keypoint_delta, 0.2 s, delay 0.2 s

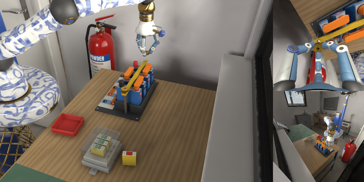R 41 519 975, 0 100 0, -97 0 -23, 23, tips 0 -20 146, 17 9 145, -17 8 146. Base. Camera 692, 0 61 80, 100 0 0

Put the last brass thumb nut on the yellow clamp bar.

R498512500485500497514500504t500515493i484489491m516487489 B500500500
